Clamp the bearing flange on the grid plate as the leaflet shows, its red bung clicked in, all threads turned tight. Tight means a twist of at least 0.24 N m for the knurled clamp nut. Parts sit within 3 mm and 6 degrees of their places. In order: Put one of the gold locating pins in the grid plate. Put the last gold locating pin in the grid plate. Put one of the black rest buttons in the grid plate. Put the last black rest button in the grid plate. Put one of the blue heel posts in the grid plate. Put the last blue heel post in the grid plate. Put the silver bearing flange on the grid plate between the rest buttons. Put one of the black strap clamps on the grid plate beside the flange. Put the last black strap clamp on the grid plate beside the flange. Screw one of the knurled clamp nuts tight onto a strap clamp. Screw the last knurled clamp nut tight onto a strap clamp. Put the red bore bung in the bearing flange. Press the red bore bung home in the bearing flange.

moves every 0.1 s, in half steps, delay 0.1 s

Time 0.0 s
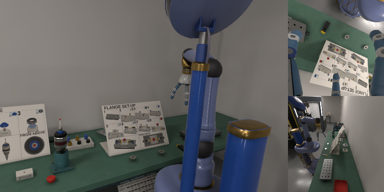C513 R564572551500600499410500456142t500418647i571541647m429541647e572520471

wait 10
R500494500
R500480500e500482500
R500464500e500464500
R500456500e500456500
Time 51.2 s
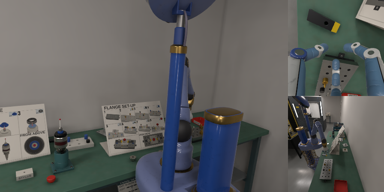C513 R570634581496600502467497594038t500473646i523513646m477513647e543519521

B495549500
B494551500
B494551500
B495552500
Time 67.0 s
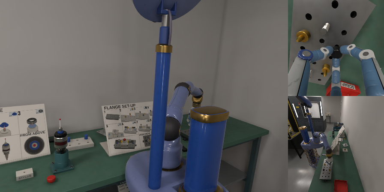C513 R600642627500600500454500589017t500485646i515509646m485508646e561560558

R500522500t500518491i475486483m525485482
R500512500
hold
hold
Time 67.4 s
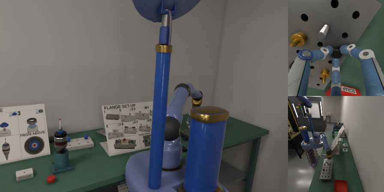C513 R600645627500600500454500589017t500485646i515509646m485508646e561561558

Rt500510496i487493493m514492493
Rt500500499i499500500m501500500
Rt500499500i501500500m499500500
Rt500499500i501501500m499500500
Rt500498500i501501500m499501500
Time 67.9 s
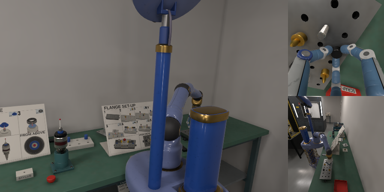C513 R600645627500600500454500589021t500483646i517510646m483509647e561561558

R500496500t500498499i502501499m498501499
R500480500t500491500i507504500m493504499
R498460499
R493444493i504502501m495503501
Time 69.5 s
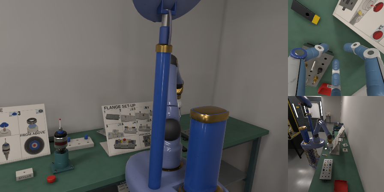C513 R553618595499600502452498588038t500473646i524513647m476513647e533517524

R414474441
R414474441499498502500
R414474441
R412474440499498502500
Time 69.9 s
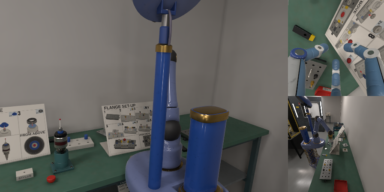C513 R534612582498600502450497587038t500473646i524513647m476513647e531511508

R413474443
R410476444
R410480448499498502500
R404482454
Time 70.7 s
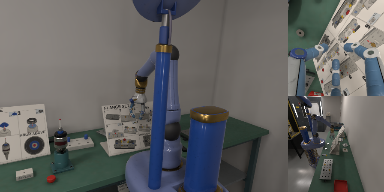C513 R493605561497600502449497586038t500473646i524513647m476513647e530508494

R399496470499498502500
R398496467
R401494462501498503500
R403494458
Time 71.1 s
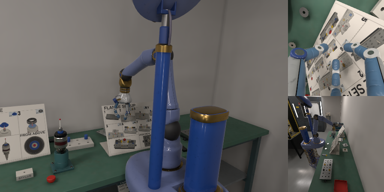C513 R470604553497600502448497585038t500473646i524513647m476513647e523509497

R405494452501498503500
R407492449
R408492447501498503500
R405502455500498504500
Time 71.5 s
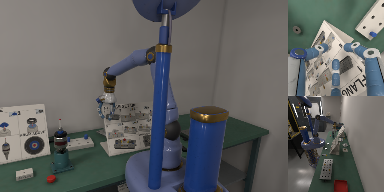C513 R450602542497600503447496584038t500473646i524513647m476513647e515511498

R402512467
R403526489499498502500
R405538509
R411546529501498503500
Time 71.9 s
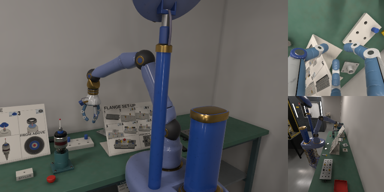C513 R428607539496600502446496584038t500473646i524513647m476513647e500518504

R418552541502498504500
R420554545
R419556546501498503500
R420556549
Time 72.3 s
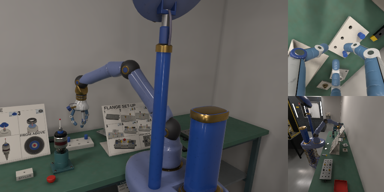C513 R410619548496600502445496583038t500473646i524513647m476513647e483533513

R423554548502498504500
R424554547
R429552543502498504500
R452548531
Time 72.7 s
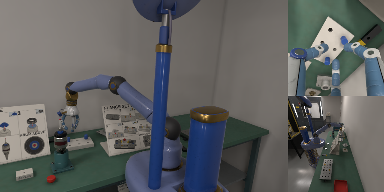C513 R393631557495600503444495582038t500473646i524513647m476513647e469557520

R477538518
R492520509
hold
hold
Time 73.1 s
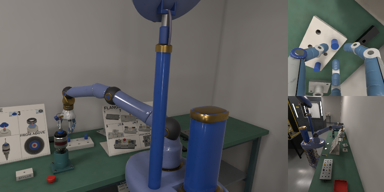C513 R390636559494600503443494582038t500473646i524513647m476513647e466565521

hold
hold
hold
R499498502
hold
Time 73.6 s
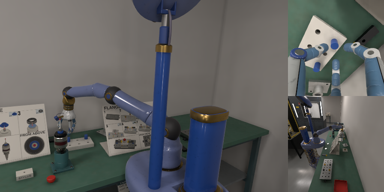C513 R390636559494600503443494582038t500473646i524513647m476513647e466565521

hold
hold
R503516502
R503532502
R502540501
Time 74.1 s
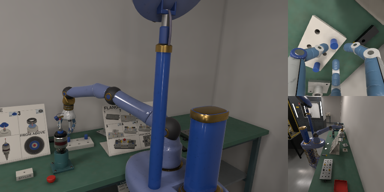C513 R390638560494600503443494582038t500473646i524513647m476513647e466565521

R502542501
R502534501
R500524500
R500512500
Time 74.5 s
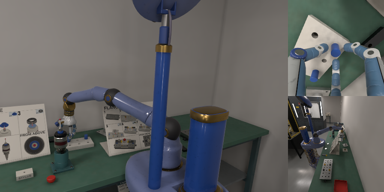C513 R390646560494600503443494582038t500473646i524513647m476513647e465568522

hold
hold
Rt500502500i498499500m503499500
Rt500505500i496498500m505498500
Ri496498500m505497500
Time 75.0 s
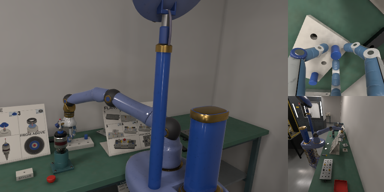C513 R390647560494600503443494582036t500474646i523513647m478513647e465568522

Rt500505500i496498500m505497500
Rt500505500i496497500m505497500
Rt500505500i496497500m505497500
Rt500505500i495497500m505497500
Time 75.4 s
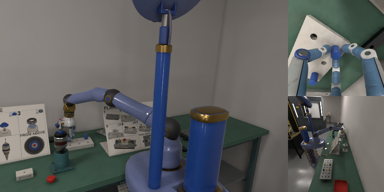C513 R390647560494600503443494582023t500481646i518510647m484510647e465568522

Rt500502500i495498500m505497500
Ri499500500m502499499
Rt500509496i490494494m511493493
Rt500517491i480489487m521488486
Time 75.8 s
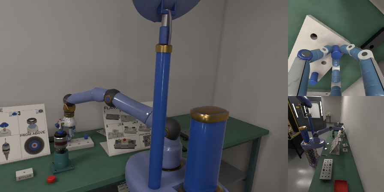C513 R390647560494600503443494582018t500483647i515509647m486508647e465568522

Rt500522488i474485482m527484481
R500496500m526485482
R500478500m525485482
R501460498
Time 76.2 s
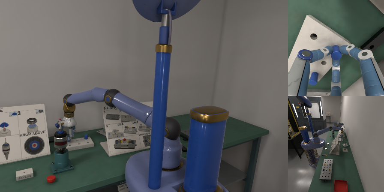C513 R390646560494600503443494582015t500484646i514508646m487508646e465567522

R511460493
R525466483
R550468470500498500500
R574470454
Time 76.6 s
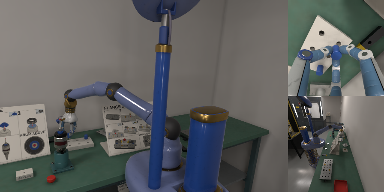C513 R396638556493600504443493582015t500484646i514508646m487508646e471553519

R586470445500498500500
R588470442
R587470444499498497500
R589470445
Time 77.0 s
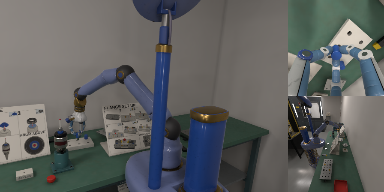C513 R415632544493600504442492581015t500484646i514508646m487508646e485531511

R589470445498498496500
R589470445
R590468450
R594466460499498497500
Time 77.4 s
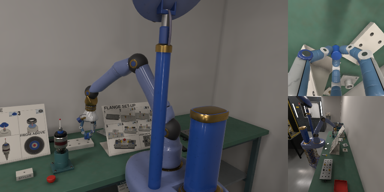C513 R435625532493600504441493580015t500484646i514508646m487508646e501517502

R595466488
R595466517498498496500
R594478538
R595492548499498497500
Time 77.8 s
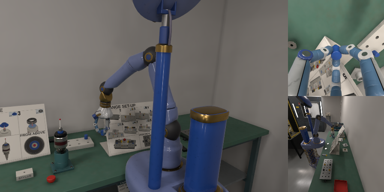C513 R456619534494600503440494580015t500484646i514508646m487508646e517510496

R595502552
R594506557499498497500
R592508557
R593510556
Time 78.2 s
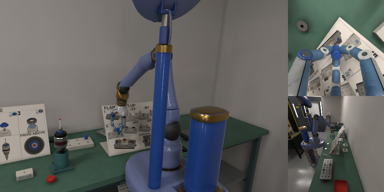C513 R477620545494600502439494579015t500484646i514508646m487508646e525509496

R594510557501498498500
R595510555
R594510557501498498500
R594510557
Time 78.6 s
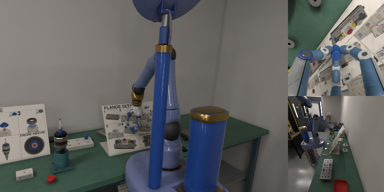C513 R498623557494600502437494578015t500484646i514508646m487508646e528509498

R593510556i476485483m524484483
R593510556500498496500
R594510557
R596510558501498498500
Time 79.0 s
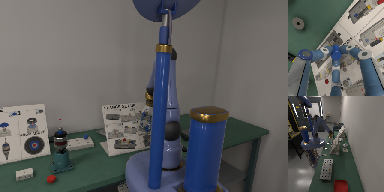C513 R518625569494600502436495577015t500484646i514508646m487507646e530510506

R594510557
R594510554501498498500
R594510554
R594510557
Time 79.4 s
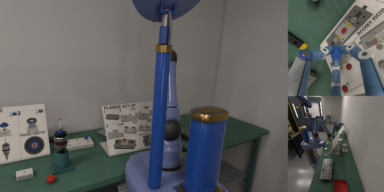C513 R539628581494600502435495576015t500484646i514508646m487507646e533514517

R595510555502498497500
R594510554
R594510554e526536556
R593512556501498498500
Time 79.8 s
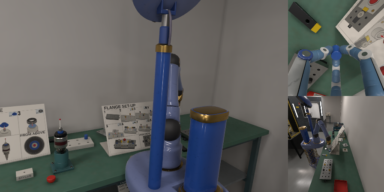C513 R560630593495600502435496575015t500484646i514508646m487507646e539521530

R593510556
R592510553
R589510551501498498500
R578510544
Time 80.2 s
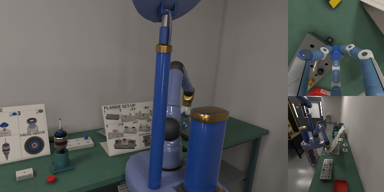C513 R581633605495600501433496574015t500484646i514508646m487507646e548531541

R554518531
R527522517
R507514507
hold
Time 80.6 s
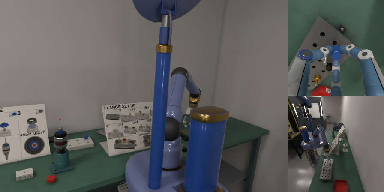C513 R588636609496600501433496574015t500484646i514508646m487507646e553537546

hold
hold
R500508496
R500516493
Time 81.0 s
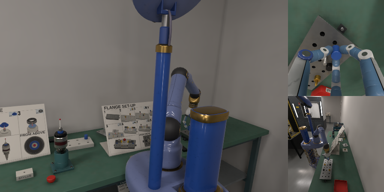C513 R588637609496600502433496574015t500484646i514508646m487507646e553537546

R499520494
R499522497
R500522500
R500518500
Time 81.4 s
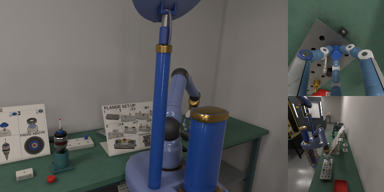C513 R588642608496600501433496574015t500484646i514508646m487507646e554539547

R500510500
Rt500521488i476484483m523484483
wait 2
Rt500511495i487492493m512491493
R500500500500498500500t500500501i499500500m501500500
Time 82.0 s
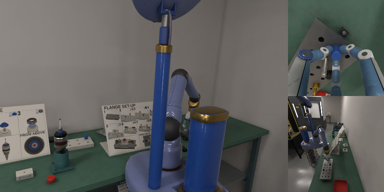C513 R588643608496600502433496574015t500484646i514508646m487507646e554539547

Rt500499500i501500500m499500500
Rt500499500i501501500m499501500
Rt500498499i501501499m499501499
R500496500t500498499i502501499m498501499
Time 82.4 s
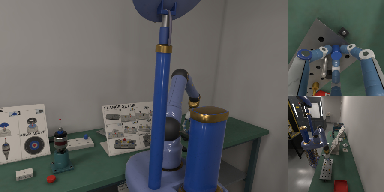C513 R588643608496600502432496573020t500481647i516509646m485509647e554539547

R500480500t500492500i507504500m492505500
R499458497t500494500m493504500
R496440488i504502501
R492430479500502500500t500499500
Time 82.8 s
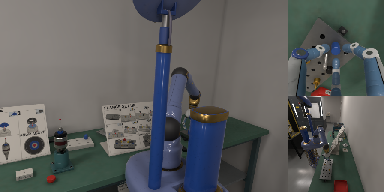C513 R588635607496600502432496574034t500475646i522513646m478513646e553535544

R490438478
R491454480
R495476490
hold
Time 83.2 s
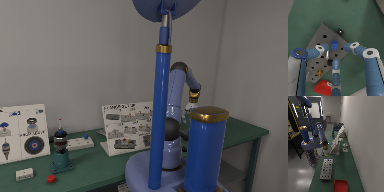C513 R586625603496600502433496574035t500475646i522513647m478513646e550529538

hold
hold
hold
B500504500
B499512500
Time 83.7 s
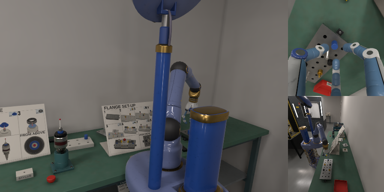C513 R586625603496600502433496574035t500475646i522513647m478513646e550529538

B497521500
B496530500
B496537500
B496542500
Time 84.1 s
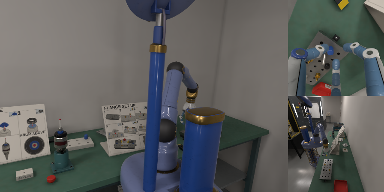C513 R578625596496600502433496574035t500475646i522512647m478513646e540529530

R498498499 B495546500
B495549500
B495550501
B494550501
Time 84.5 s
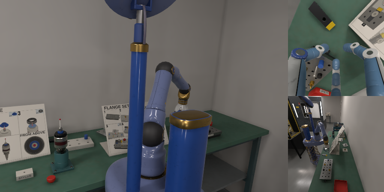C513 R562625583496600502433496574035t500475646i522512647m478513646e523529516

B494548500
B495544500
B496539500
B497532500
